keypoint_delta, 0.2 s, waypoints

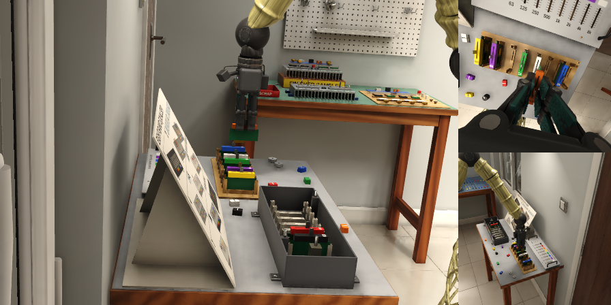R 69 375 1602, 0 100 1, -8 -1 100, 11. Camera 517, 2 28 96, 100 -7 0

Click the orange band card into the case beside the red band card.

R515501441500500509502501487
